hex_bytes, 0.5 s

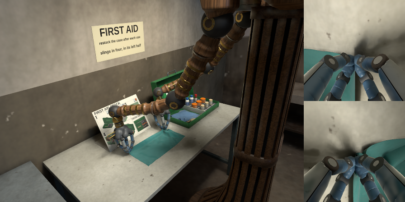R 53 846 1428, 11 97 -21, 2 -21 -98, 1, tips 0 -8 179, 10 1 180, 3 12 178, -11 -1 178. L -204 845 1150, 21 97 -11, -98 21 -6, 1, tips 0 11 179, 10 0 179, 1 -10 179, -11 2 178. Base. Camera 1678, -2 40 92, 100 5 0

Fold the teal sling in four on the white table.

800800800800800800A438005E7847A9F7FF8A6804A788AE5898078A4800800800800800800A34800A3086DAA68028AC8025838A75797FC8A5800800800
